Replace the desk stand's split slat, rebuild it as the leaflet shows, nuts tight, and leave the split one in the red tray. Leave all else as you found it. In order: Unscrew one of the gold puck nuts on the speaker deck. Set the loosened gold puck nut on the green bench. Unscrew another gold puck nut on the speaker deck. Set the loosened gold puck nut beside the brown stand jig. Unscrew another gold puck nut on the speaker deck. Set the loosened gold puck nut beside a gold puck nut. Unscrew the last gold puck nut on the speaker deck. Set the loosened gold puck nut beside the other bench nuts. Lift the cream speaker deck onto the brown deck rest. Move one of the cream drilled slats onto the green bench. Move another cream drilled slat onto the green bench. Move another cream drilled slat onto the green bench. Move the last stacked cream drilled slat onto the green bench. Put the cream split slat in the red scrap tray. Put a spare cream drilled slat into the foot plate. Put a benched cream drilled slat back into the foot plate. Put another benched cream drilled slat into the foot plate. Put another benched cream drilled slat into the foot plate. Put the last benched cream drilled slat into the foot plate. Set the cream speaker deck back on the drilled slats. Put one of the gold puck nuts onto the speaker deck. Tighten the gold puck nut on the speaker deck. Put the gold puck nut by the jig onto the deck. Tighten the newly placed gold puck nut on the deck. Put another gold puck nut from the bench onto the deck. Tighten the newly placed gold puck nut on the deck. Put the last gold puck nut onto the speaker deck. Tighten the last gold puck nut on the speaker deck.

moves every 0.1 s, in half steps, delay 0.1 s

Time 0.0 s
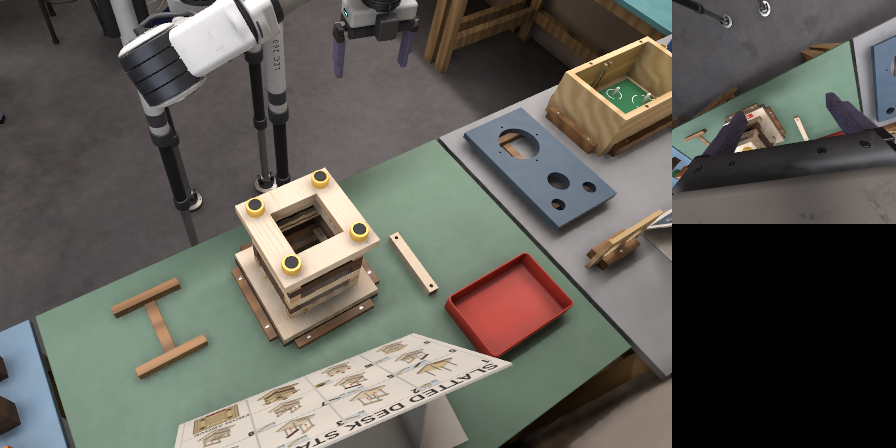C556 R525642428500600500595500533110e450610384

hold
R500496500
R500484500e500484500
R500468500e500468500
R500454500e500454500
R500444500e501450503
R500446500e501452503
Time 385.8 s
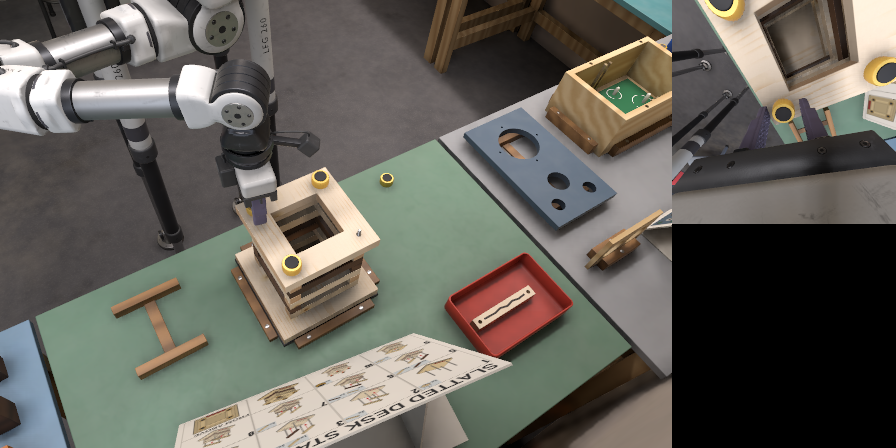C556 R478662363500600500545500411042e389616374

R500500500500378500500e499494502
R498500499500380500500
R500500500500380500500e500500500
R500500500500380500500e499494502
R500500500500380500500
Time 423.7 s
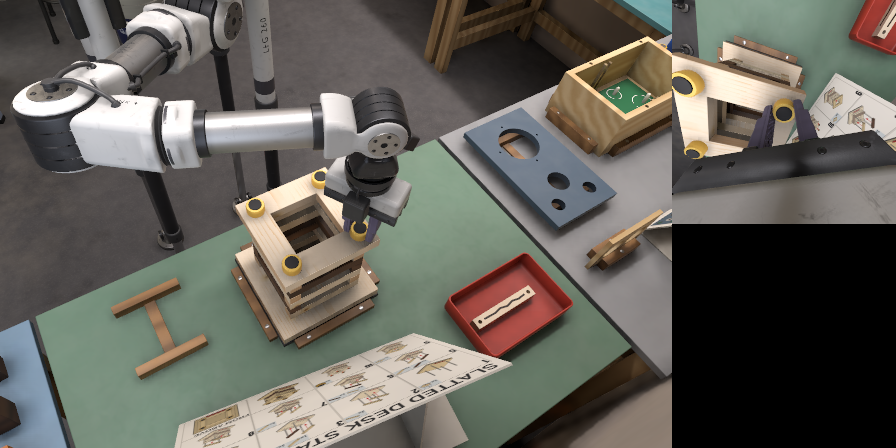C556 R520662354500600500583500445027e429607352

R500500500502620501500
R499500502502620501500
R499500502502620501500
R499500502502622501500
R499500502502622501500e501492503
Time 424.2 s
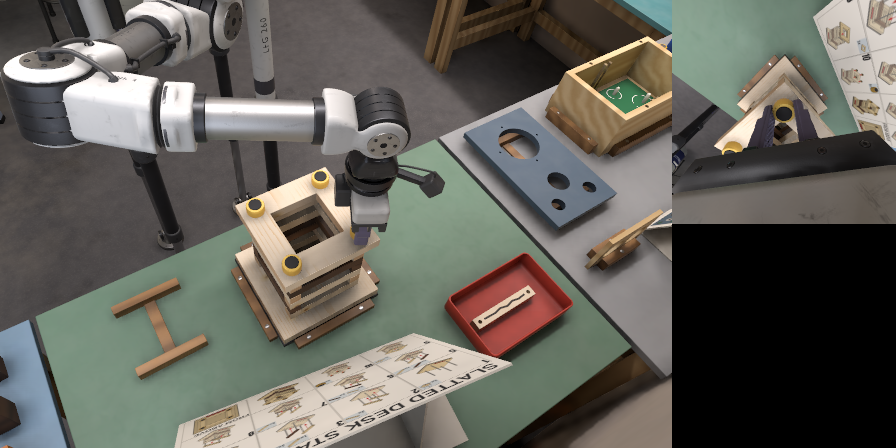C556 R520662354500600500494500400027e429598355

R499500502502620501500e498504499
R499500502502620501500e500500500
R499500502502620501500e499506497
R499500502502622501500e501504498
R499500502502620501500e501504498
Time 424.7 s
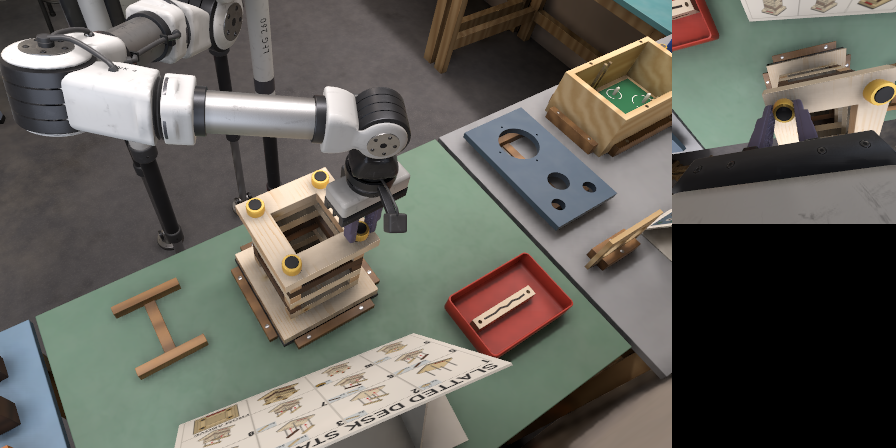C556 R520662353500600499411500454027e429596355

R499500502502620501500e498504499
R501500503502620501500
R501500503502622501500e499494502
R501500503500622500500e497506498
R501500503500596500500
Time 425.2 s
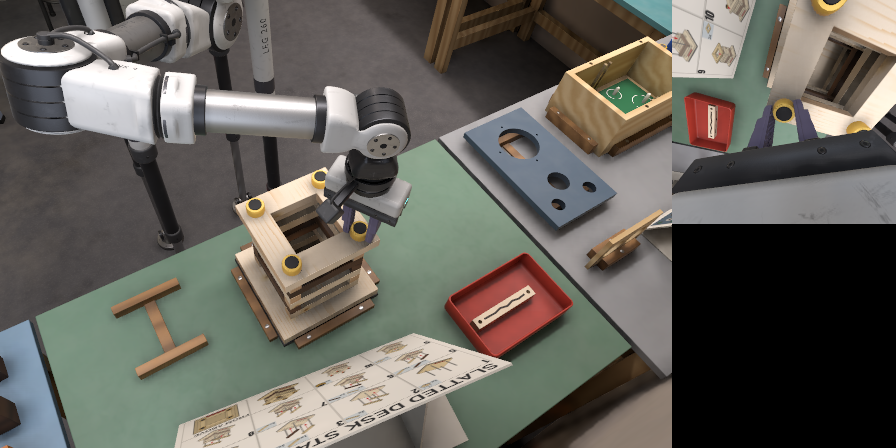C556 R520662354500600500422500562027e429596355

R501500503501552498500
hold
hold
hold
R501500503501498498515
hold
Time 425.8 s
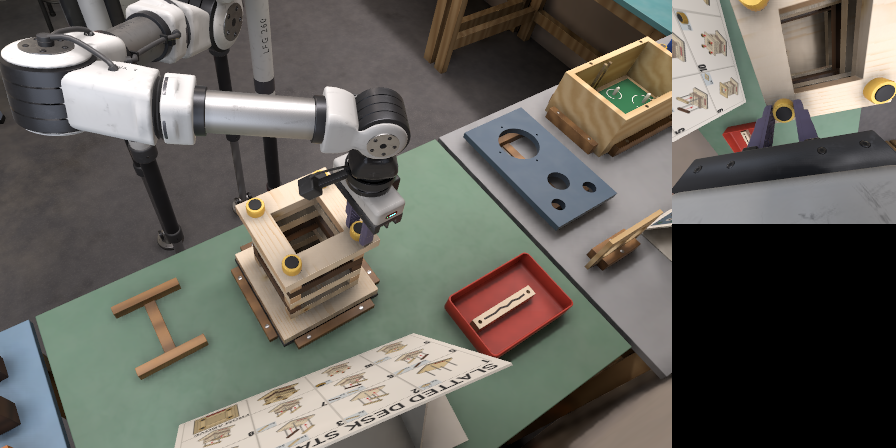C556 R520662354500600500447500585027e429596355

hold
hold
R501500498
hold
R500500500500476500500
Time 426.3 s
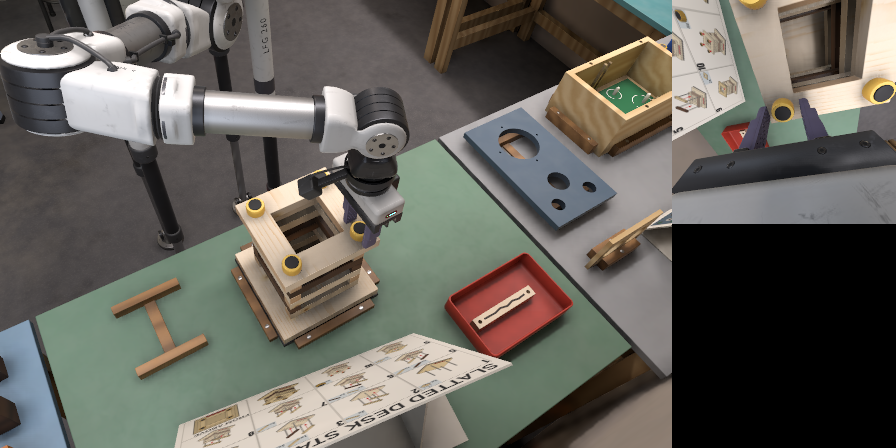C556 R520662354500600500446500584042e429596355

R500500500500430500500
R500500500500394500500
R500500500500382500500
R500500500500380500500
R500500500500380500500e502538489
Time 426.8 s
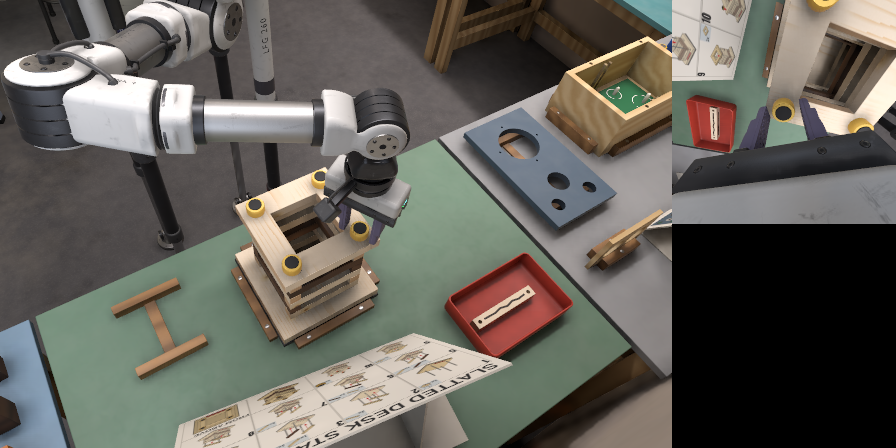C556 R520662354500600500408500539042e429601354

R501500498498380499500
R501500498498380499500
R500500500500378500500
R500500500500378500500
R500500500500380500500
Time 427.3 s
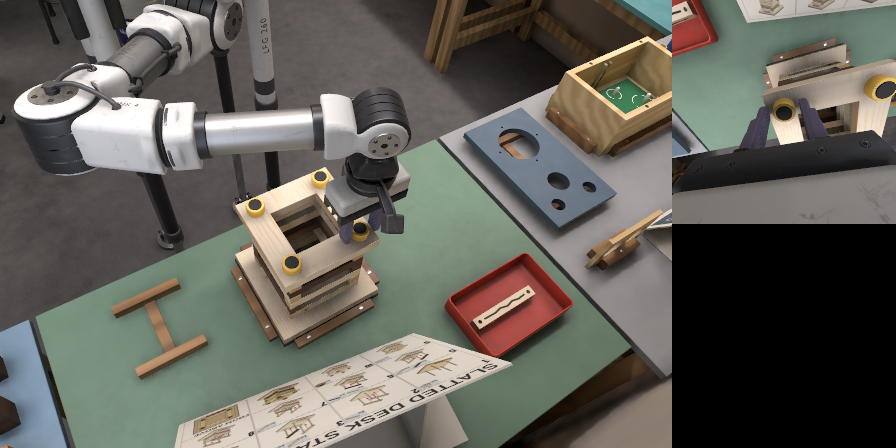C556 R520662354500600500427500432042e430610352

R498502499500380500500
R500500500500380500500
R500500500500380500500
R500500500501380498500
R500500500501378498500
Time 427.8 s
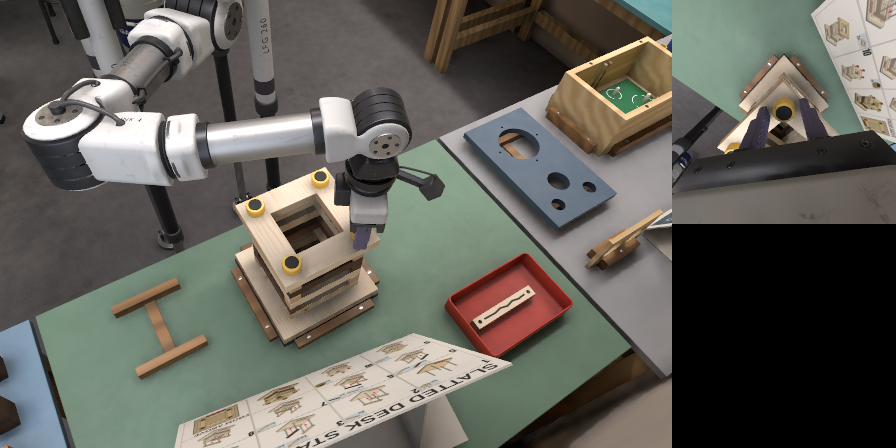C556 R520662354500600500511500401042e430614351

R500500500500378500500
R500500500498380499500e499490502
R500500500500380500500
R500500500500380500500
R500502500500380500500
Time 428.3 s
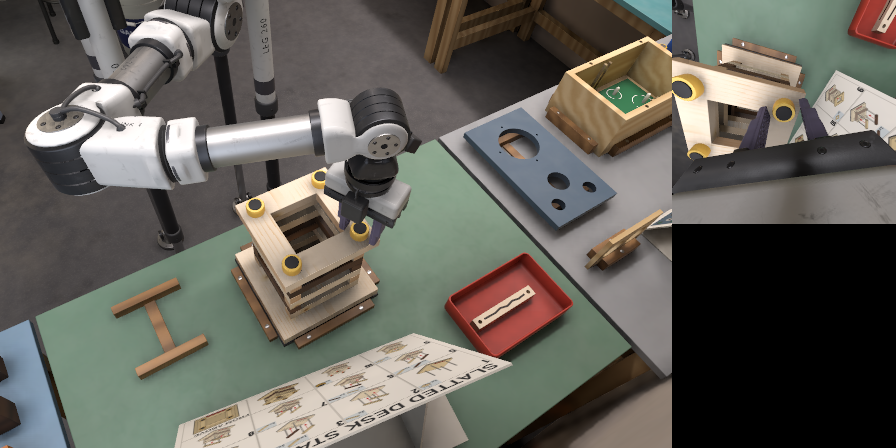C556 R520662354500600500591500459042e430616351

R500500500500380500500e497494501
R500498500500378500500e496482502
R500498500500378500500
R500502500500380500500
R500502500500380500500
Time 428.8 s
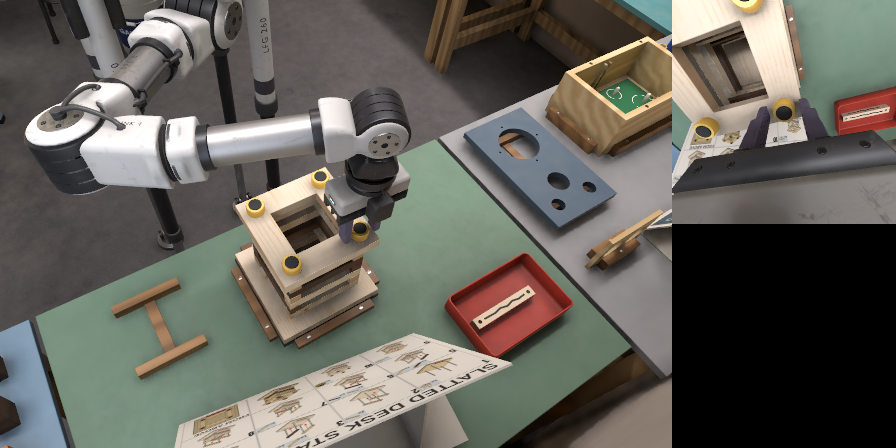C556 R520662354500600500575500566042e430617350

R500500500500404500500
R500498500500448500500
R500500500
hold
R500502500500500500460
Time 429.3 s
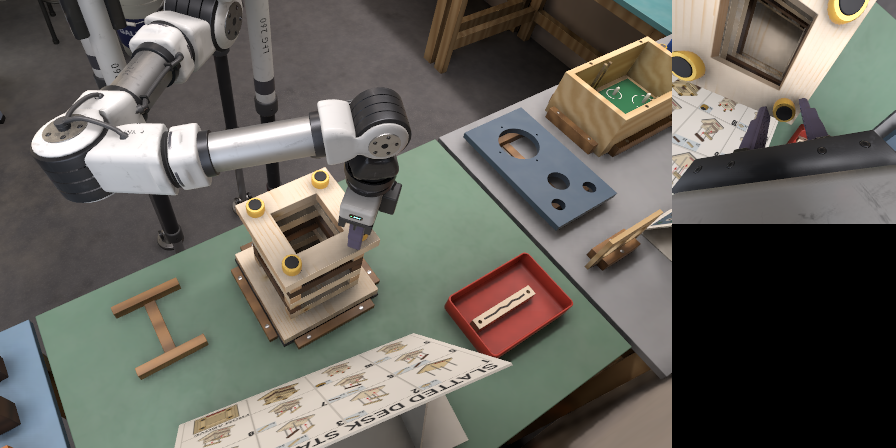C556 R520662354500600500531500595042e431619350

R500500500500500500460
R500500500500500500460
hold
R500500500500500500460
hold
hold
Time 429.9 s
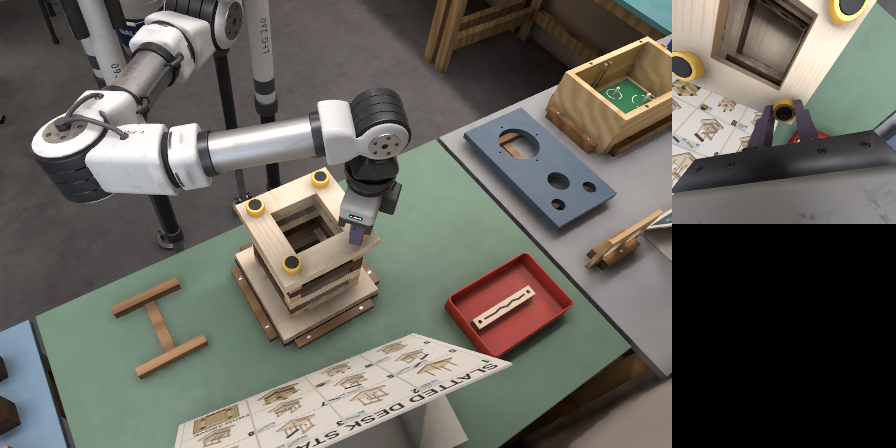C556 R520662354500600500530500595028e431619350

hold
R500500500500526500500
R500500500500570500500
R500500500500604500500
R500500500500618500500
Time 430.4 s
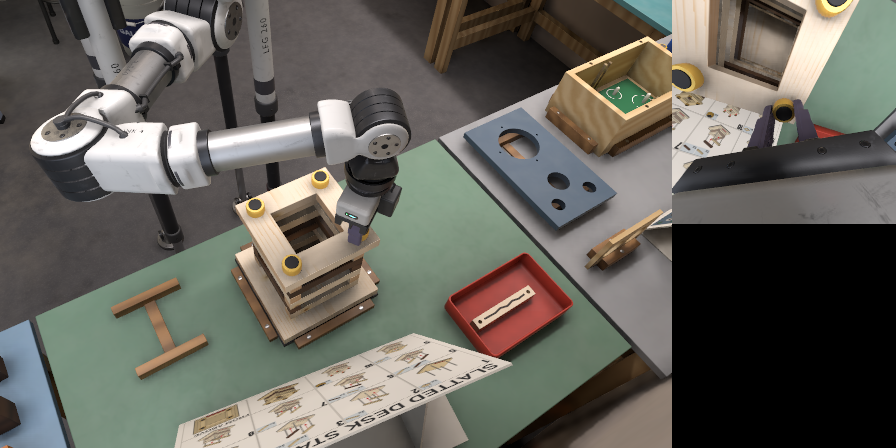C556 R520662354500600500549500587027e430618350

R500500500500620500500
R500500500500622500500
R500500500500622500500
R500500500500620500500
R500500500500620500500
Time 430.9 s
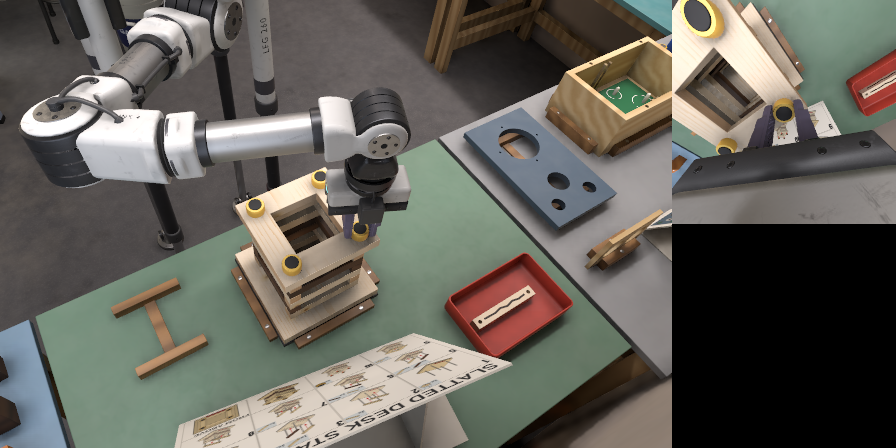C556 R520662354500600500600500493027e429611351

R500500500502620501500
R500500500502622501500
R500500500502622501500
R500500500502620501500
R499500502502620501500
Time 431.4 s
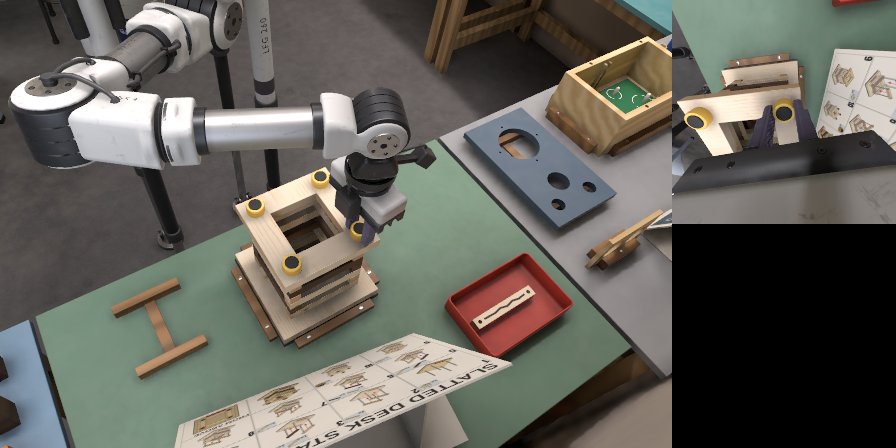C556 R520662354500600500553500415027e429605353

R499500502502620501500e500474507
R499500502502622501500
R499500502502620501500
R499500502502620501500e501482505
R499500502502620501500e500500500
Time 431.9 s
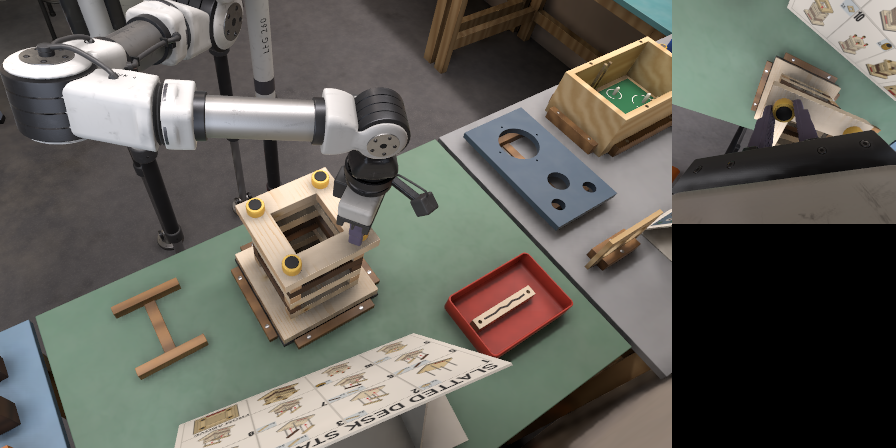C556 R520662354500600499454500411027e429597355

R499500502502622501500
R499500502502622501500e499506497
R499500502502620501500e499508497
R499500502502620501500e500500500
R499500502500620500500e501506498
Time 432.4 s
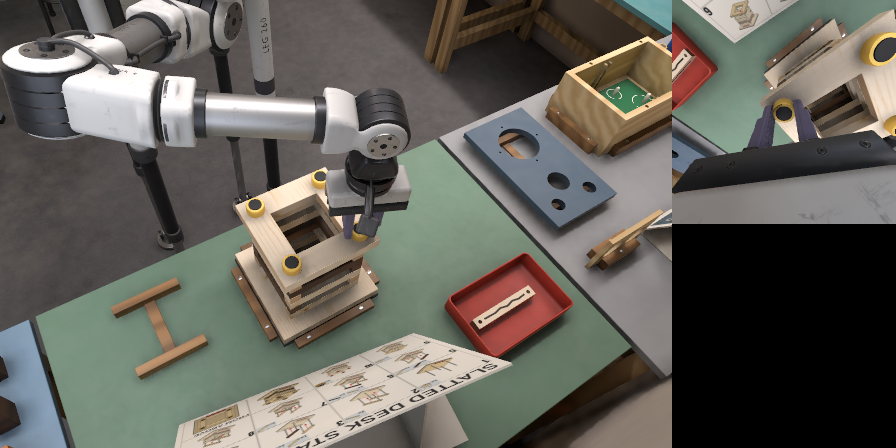C556 R520662354500600499400500494027e429597355

R501500503500622500500
R501500503500620500500e500486504
R501500503500596500500
R499500502500552500500
hold
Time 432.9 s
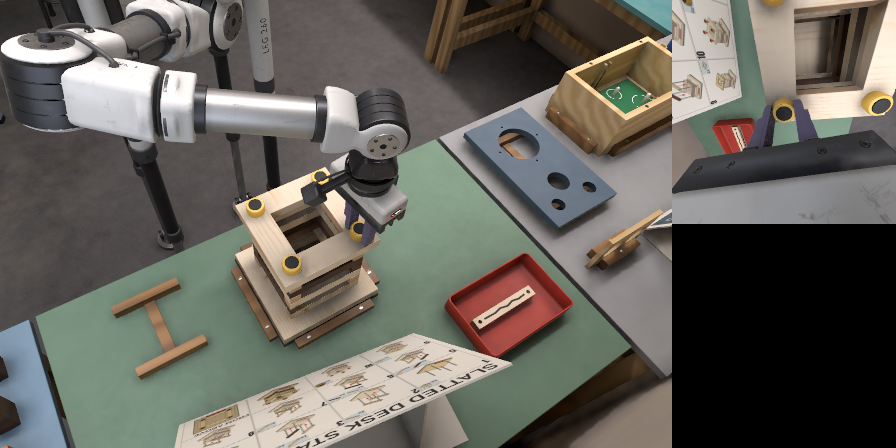C556 R520662354500600500444500583027e430594356

hold
hold
R501500503501500498515
hold
R501500503500498500500
hold
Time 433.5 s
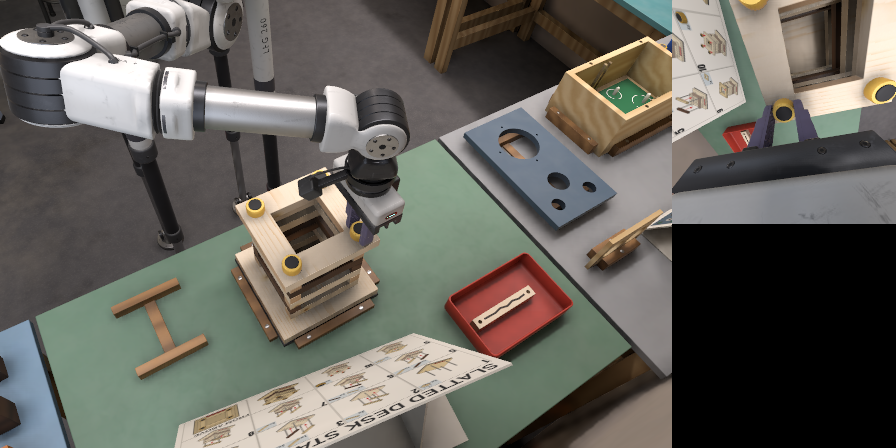C556 R520662354500600500447500585027e430594356

hold
hold
hold
hold
R501500498500474500500
R501500498500430500500
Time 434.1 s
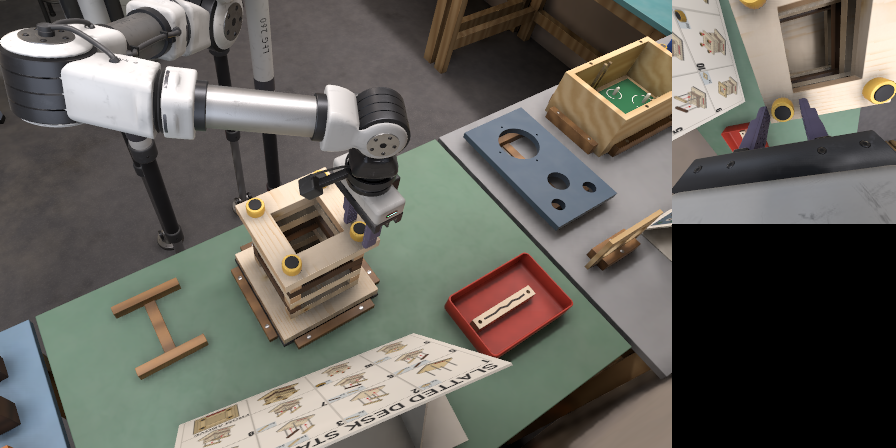C556 R520662354500600500446500584042e430594356

R500500500500396500500
R500500500501382498500
R500500500500380500500
R499500497500380500500e497540489
R500500500500380500500
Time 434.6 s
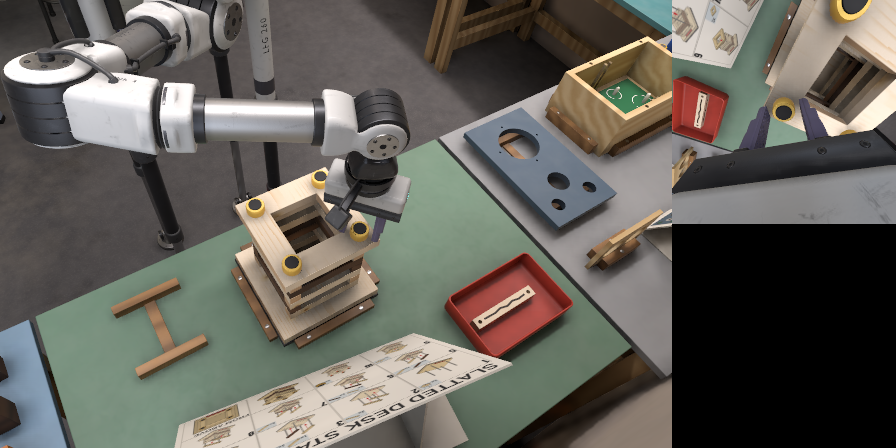C556 R520662354500600500402500519042e429600354

R500500500500380500500
R500500500500378500500
R500500500500378500500
R500500500500380500500
R500500500501380498500
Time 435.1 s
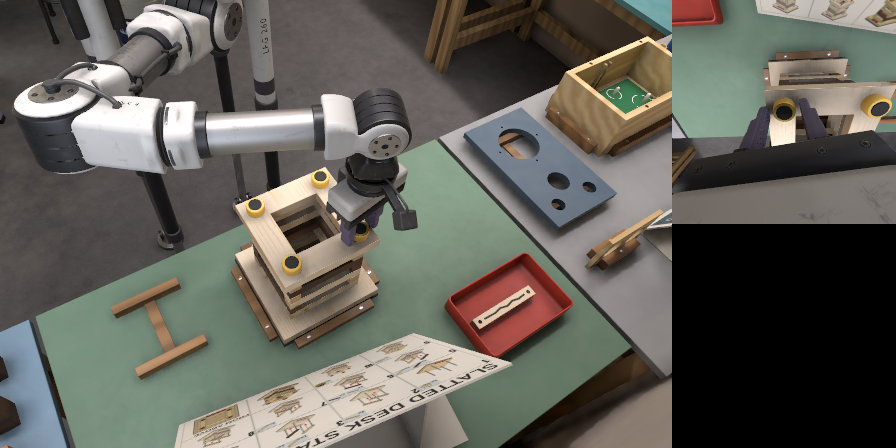C556 R520662354499600500442500418042e430609352

R500500500501380498500
R498502499500380500500
R500500500498380499500
R500500500500378500500
R500500500500378500500
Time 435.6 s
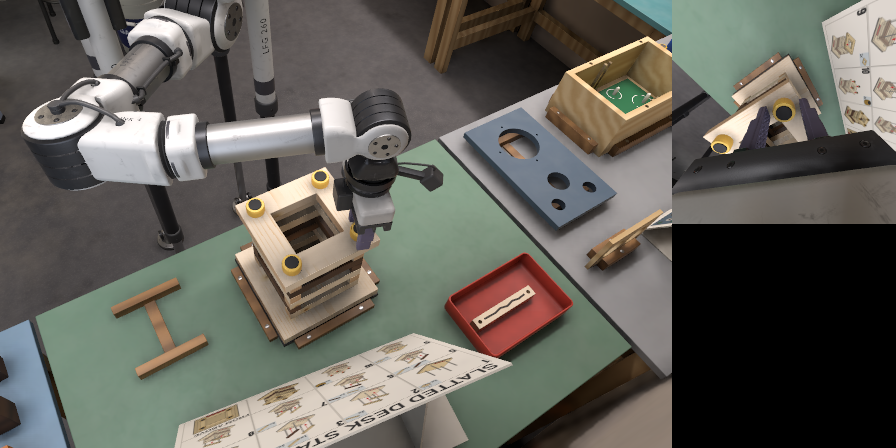C556 R520662354500600500540500409042e430615351

R500500500500380500500
R500500500500380500500e497494501
R500500500500380500500
R500500500500380500500
R500502500500380500500
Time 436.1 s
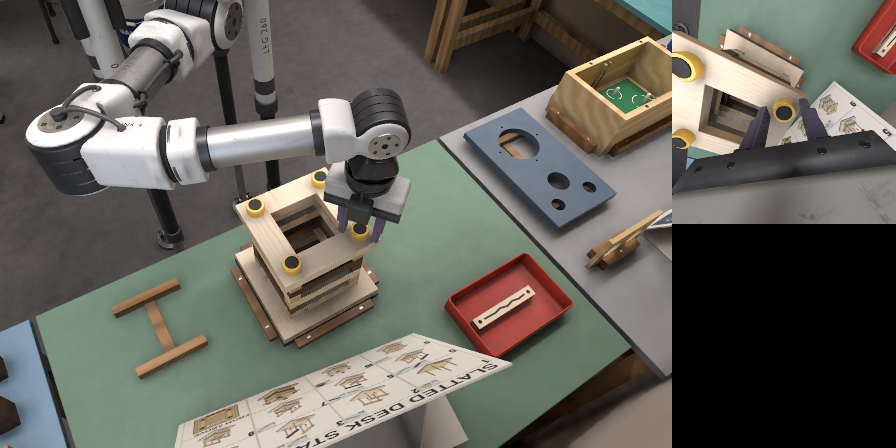C556 R520662354500600500598500478042e430616351

R501500498500378500500e501512498
R500500500500378500500e496482502
R500500500500380500500
R500500500500380500500
R500500500500404500500
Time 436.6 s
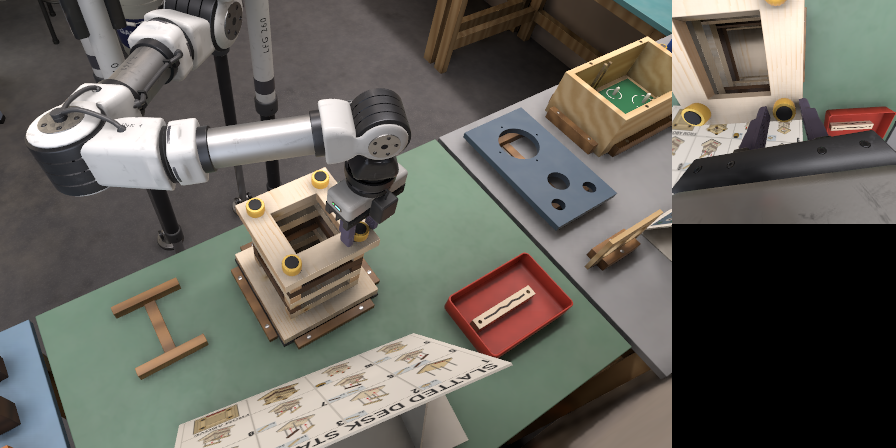C556 R520662354500600500568500573042e430616351

R500500500500448500500
hold
hold
R500500500500500500460
R500500500500500500460
R500500500500500500460
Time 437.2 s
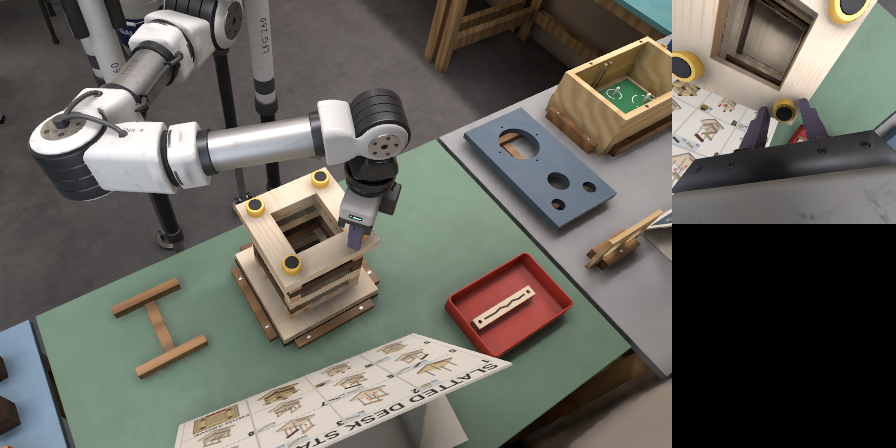C556 R520662354500600500530500595042e430618350

hold
R500500500500500500465
hold
R500500500500526500500
R500500500500570500500
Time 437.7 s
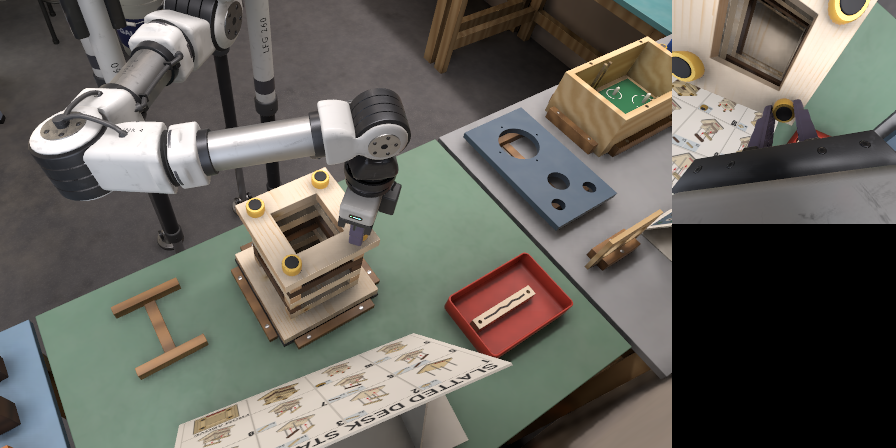C556 R520662354500600500531500595027e430618350

R500500500500604500500
R500500500500618500500
R500500500500620500500
R500500500500622500500
R500500500500622500500
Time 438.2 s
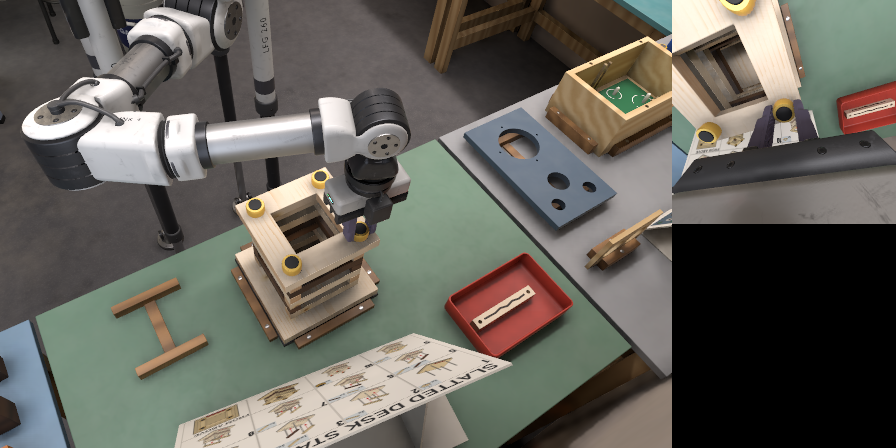C556 R520662354500600500597500524027e430612351

R500500500500620500500
R500500500500620500500
R500500500500620500500
R500500500502622501500
R500500500502622501500
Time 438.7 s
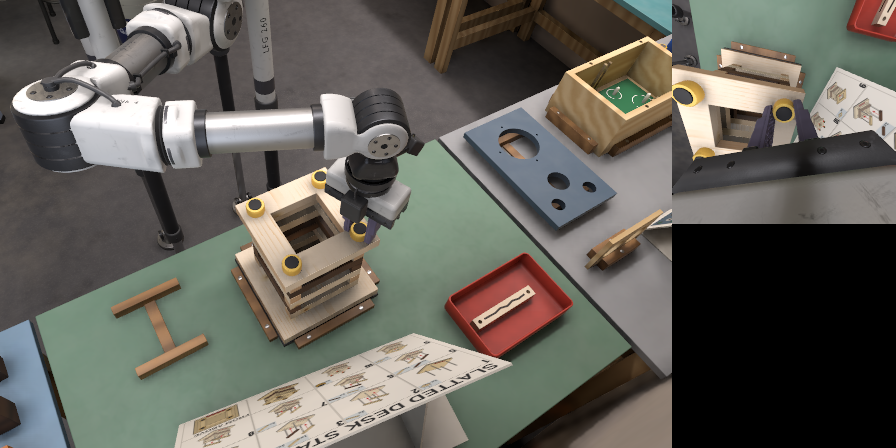C556 R520662354500600500577500436027e429607352

R500500500500620500500
R499500502500620500500
R499500502502620501500
R499500502502622501500
R499500502502620501500e500488504
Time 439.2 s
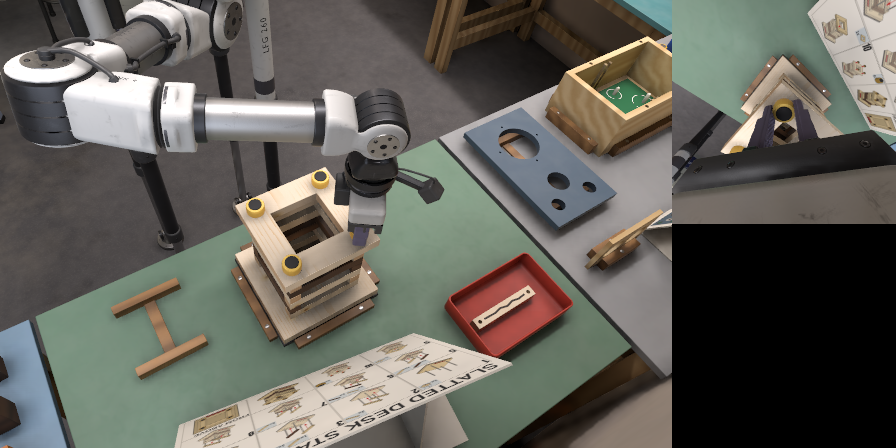C556 R520662354500600500484500401027e429599354

R499500502502620501500e497500501
R499500502502620501500
R499500502502622501500e501504498
R499500502502622501500e498504499
R499500502502620501500e499508497
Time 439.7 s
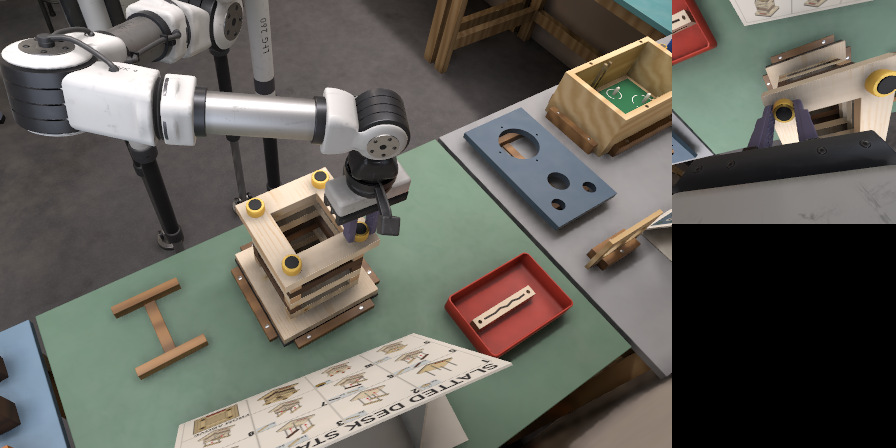C556 R520662354500600500407500464027e429596355

R499500502502620501500e499506497
R501500503502620501500
R501500503500620500500e501506498
R501500503500620500500e498506499
R501500503502596501500
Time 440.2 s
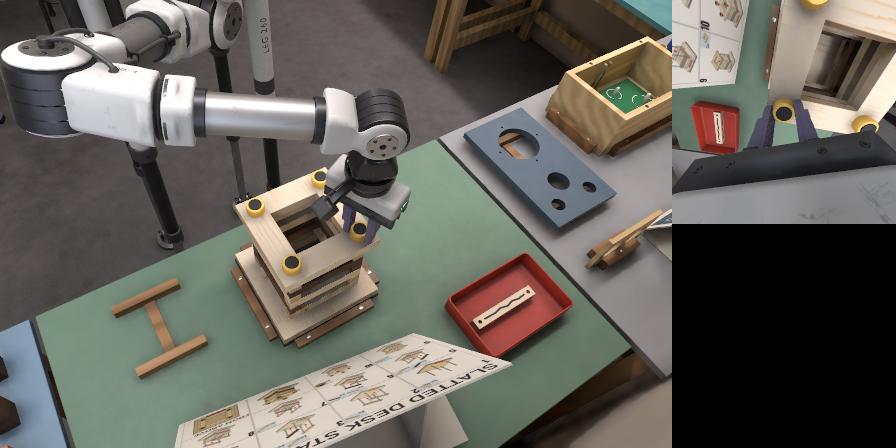C556 R520662354500600500421500562027e429596355

R501500503500552500500
hold
hold
hold
R501500503500500500515
hold
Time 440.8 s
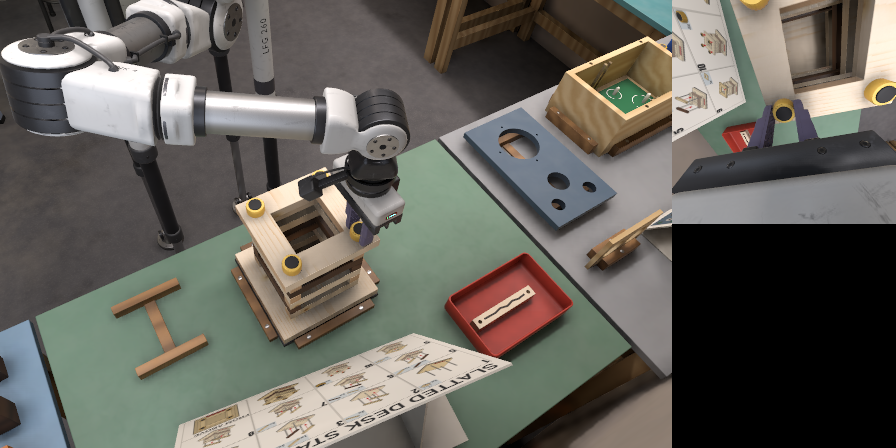C556 R520662354500600500446500584027e429596355

hold
hold
hold
R501500498
R501500498501474498500
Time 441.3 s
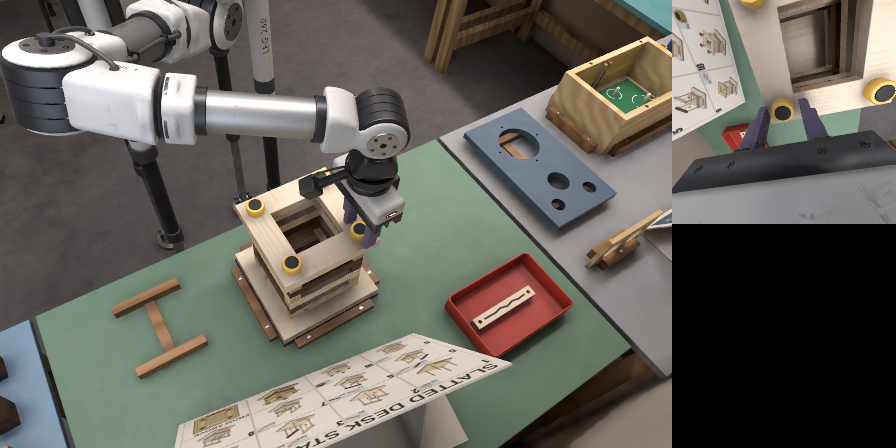C556 R520662354500600500446500584042e430596355

R500500500501430498500
R500500500500396500500
R498500499500382500500
R501500498500380500500e500538488
R500500500500378500500
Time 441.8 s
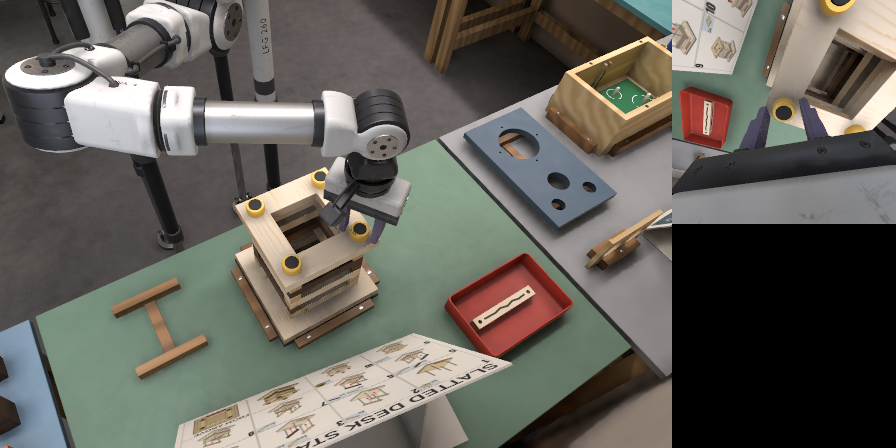C556 R520662354500600500404500529042e429601354

R500500500498378499500
R500500500498380499500
R498500499500380500500
R500500500500380500500
R500500500500380500500
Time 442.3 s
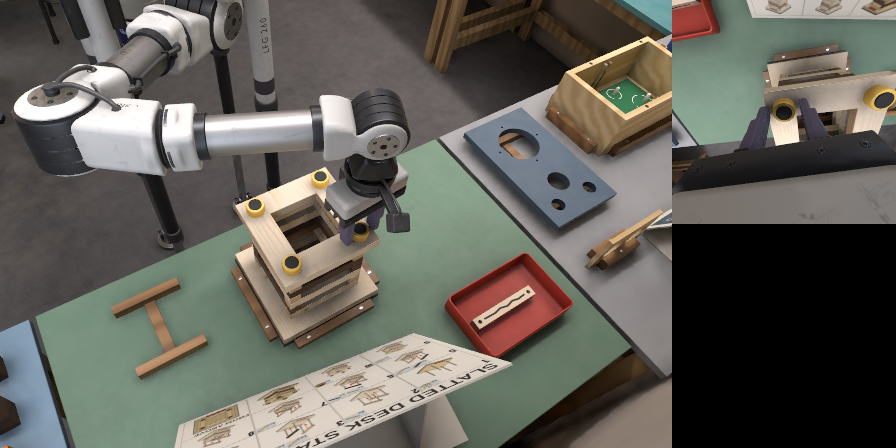C556 R520662354500600500426500432042e429609352

R500500500500380500500
R500502500500380500500e503528495
R500500500500378500500
R500500500500378500500
R500500500498380499500
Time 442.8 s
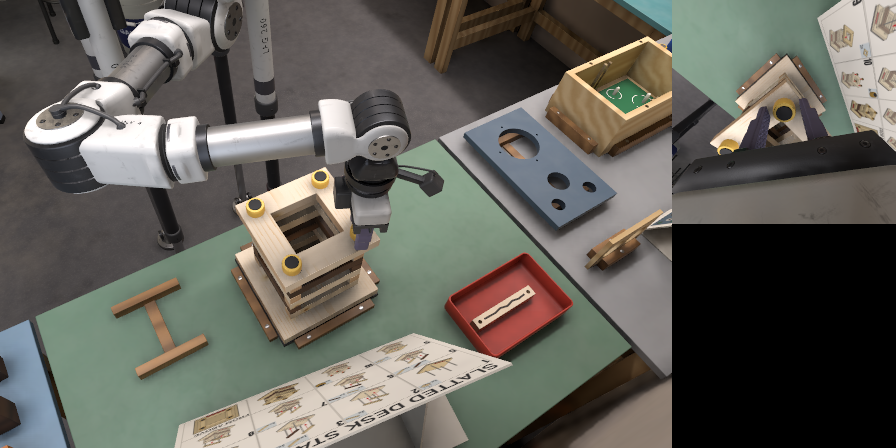C556 R520662354500600500521500402042e430615351

R500500500500380500500
R500500500500380500500e502492501
R500500500500378500500
R500500500500380500500
R500500500500380500500
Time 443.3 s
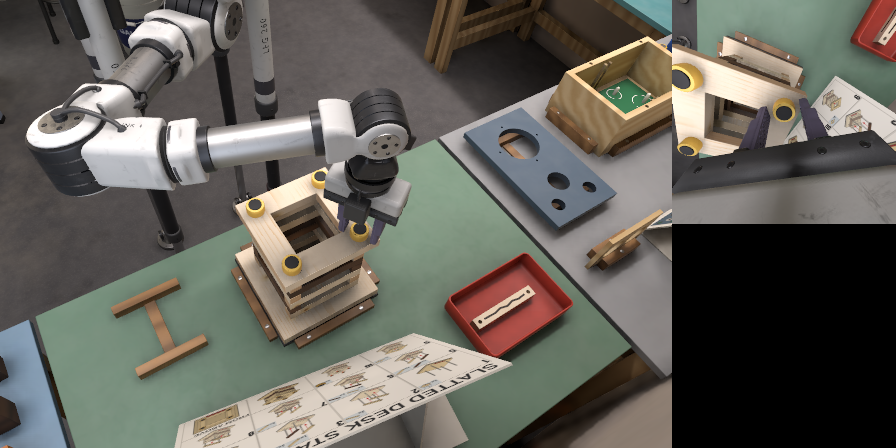C556 R520662354500600500595500469042e430616351

R501500498500380500500e498508499
R500500500500378500500e496482502
R500500500500380500500
R500500500500380500500
R500502500500380500500
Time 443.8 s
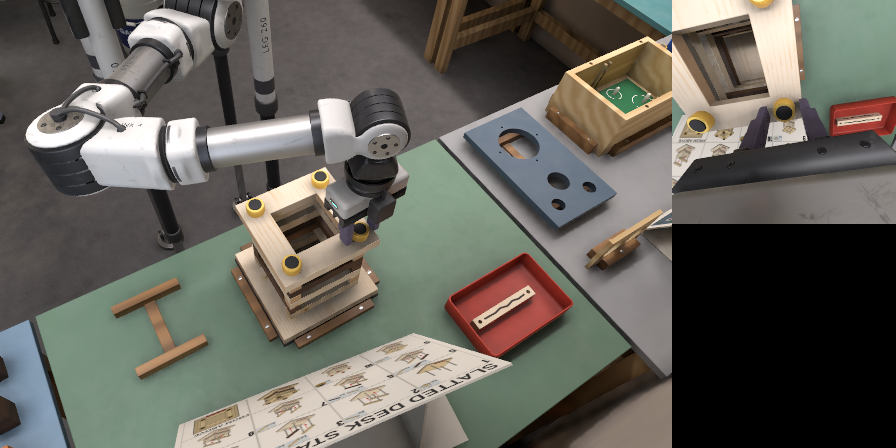C556 R520662354500600500568500573042e430617350

R500500500500404500500
R500500500500448500500
R500500500
R500500500
R500500500500500500460
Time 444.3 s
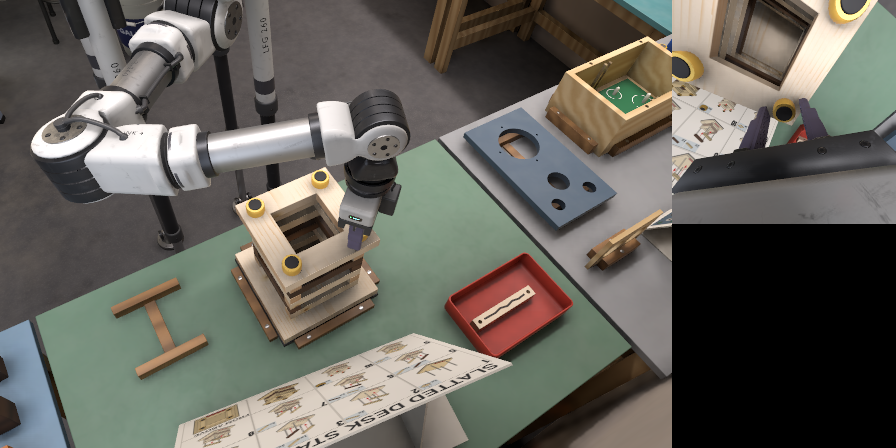C556 R520663354500600500531500595042e430619350

R500500500500500500460
R500500500500500500460
R500500500500500500462
hold
hold
R500500500500524500500
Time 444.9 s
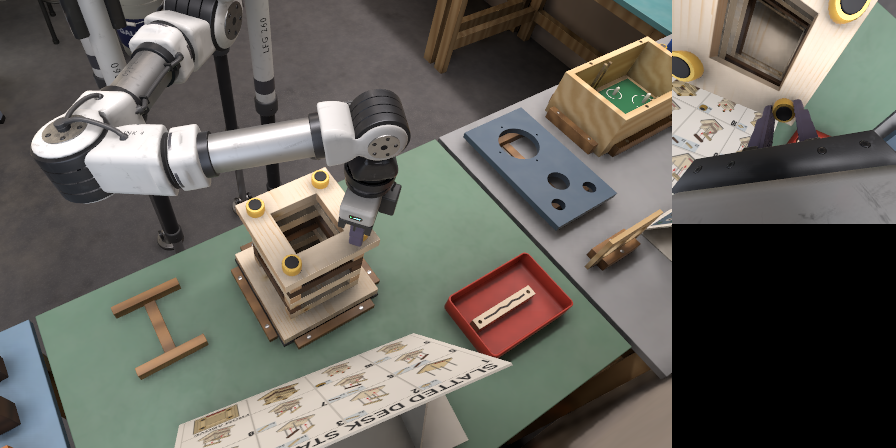C556 R520662354500600500530500595027e430619350

R500500500500568500500
R500500500500602500500
R500500500500614500500
R500500500500616500500
R500500500502616501500
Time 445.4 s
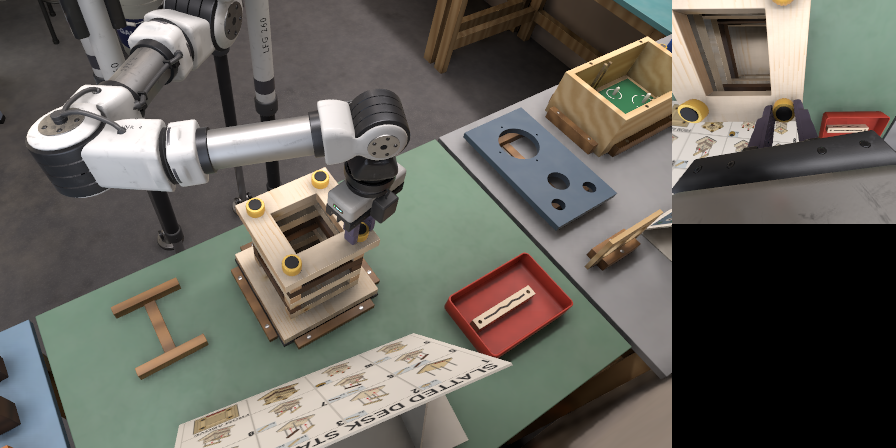C556 R520662354500600500578500563027e430616351

R500500500502616501500
R500500500502618501500
R500500500502618501500
R500500500502616501500
R500500500502616501500
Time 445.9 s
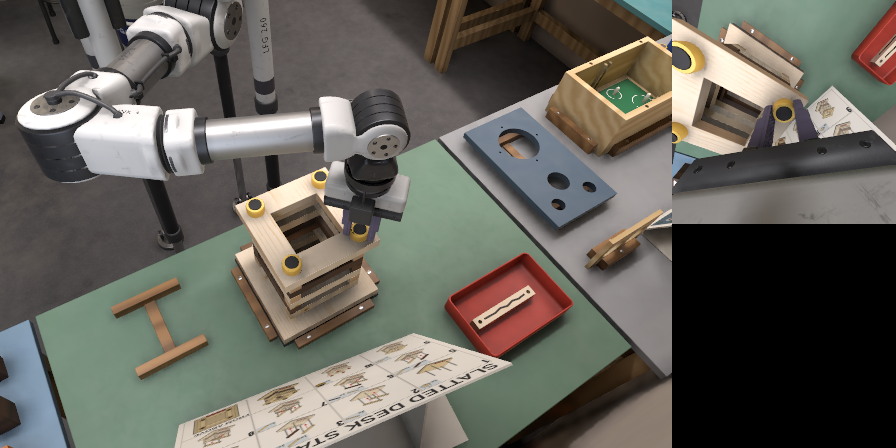C556 R520663354500600500595500468027e429610352

R500500500502616501500
R500500500502618501500
R500500500502618501500
R499500502502616501500
R499500502502616501500
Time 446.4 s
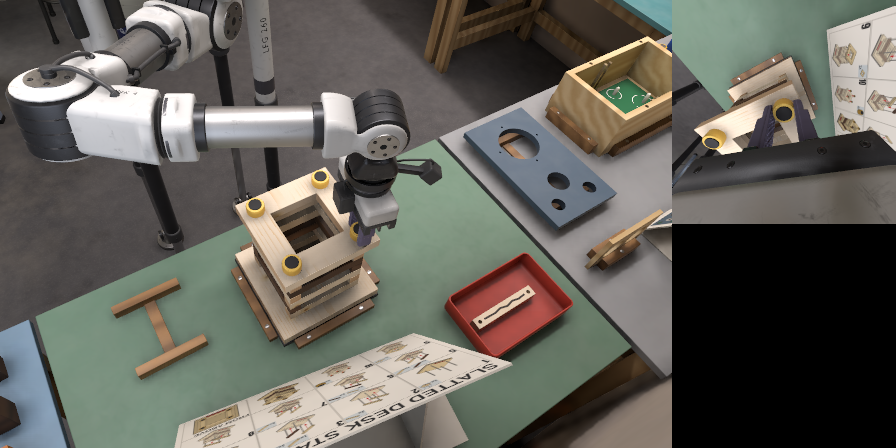C556 R520663354500600500523500403027e429603353

R499500502502616501500
R499500502502616501500
R499500502502616501500e500500500
R499500502502618501500
R499500502502594501500e500500500
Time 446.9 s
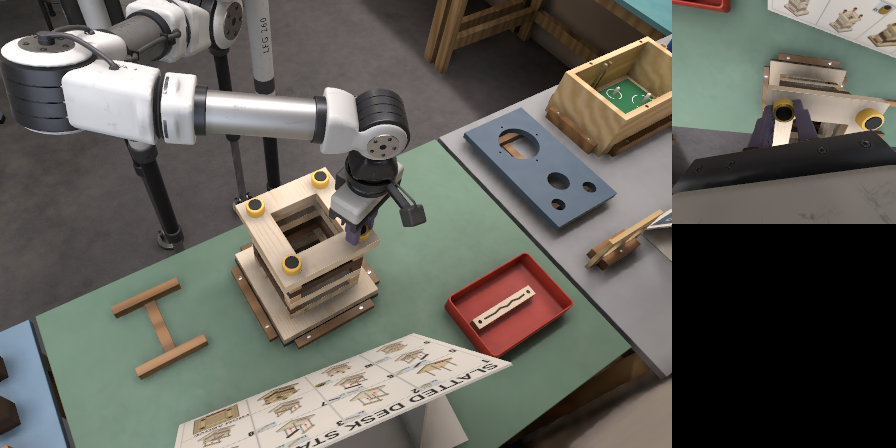C556 R520663354500600499431499427027e429596355

R499500502500552500500
hold
hold
hold
R500500500500504500515
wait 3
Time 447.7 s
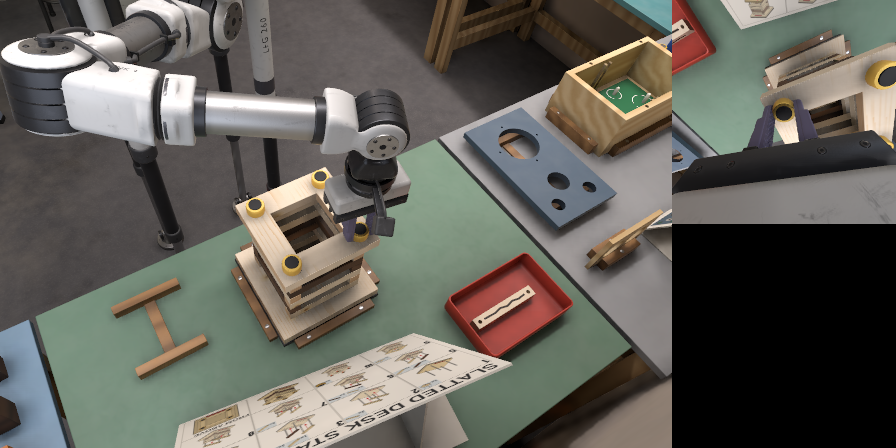C556 R520663354500600500408500461027e429596355

hold
hold
hold
hold
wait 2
R500492500
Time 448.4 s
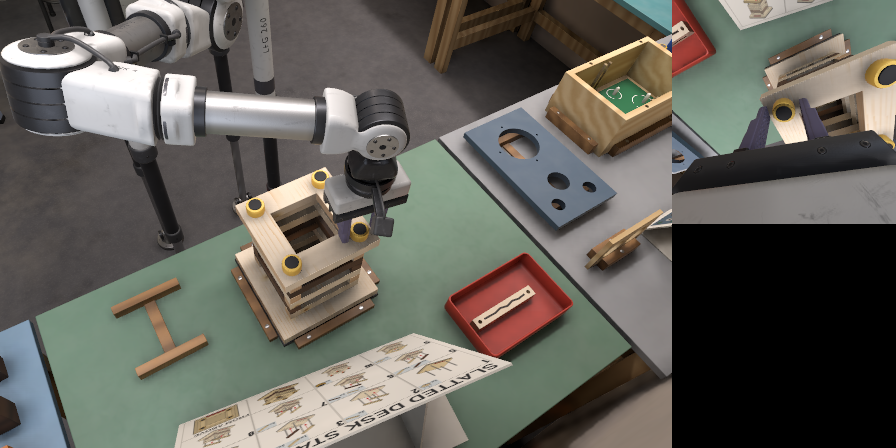C556 R520663354500600500407500463042e429596355

R500476500
R499452502500500500540e497500501
R497426505500500500540e496506500
R490412517500500500540
R476410535502500501540
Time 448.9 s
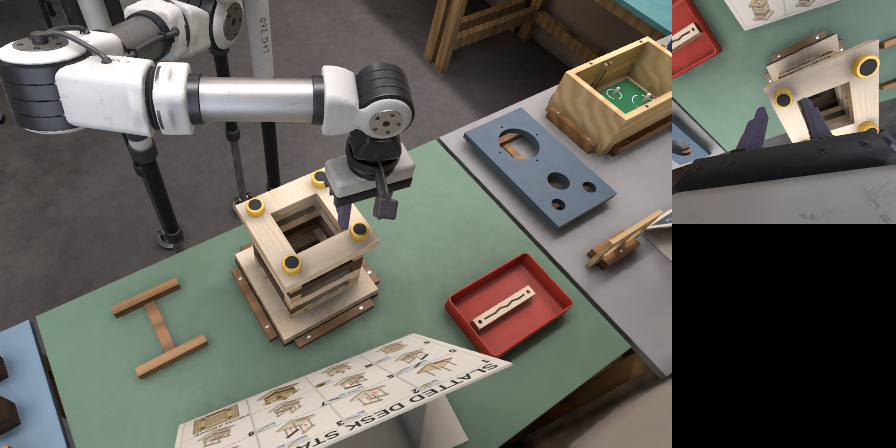C556 R519649355500600500407500463062e428595356

R464422555502500501528
R457438567
R462458563
R470472550
R481484531
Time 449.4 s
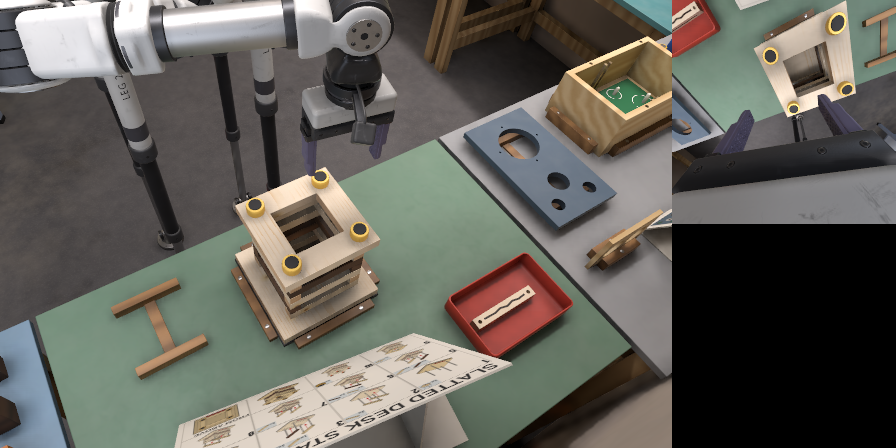C556 R510635369500600500407500463090e420587362

hold
hold
R500500500500500500500
R500500500
hold
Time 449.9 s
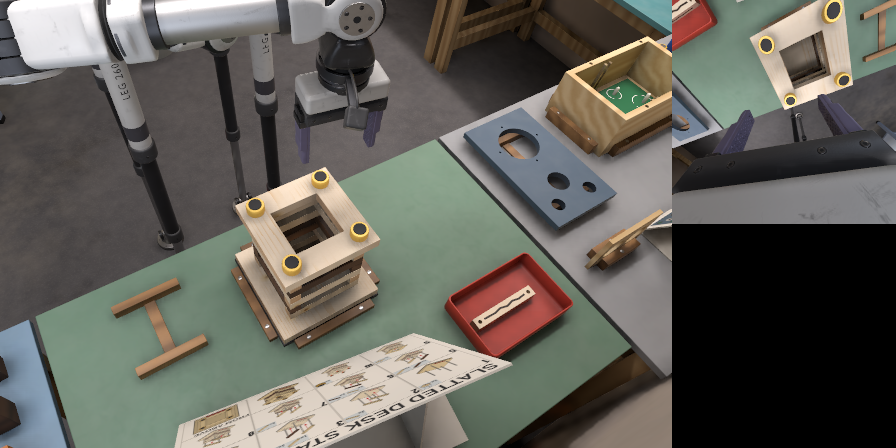C556 R509634371500600500407500463090e420587363

hold
hold
hold
hold
hold
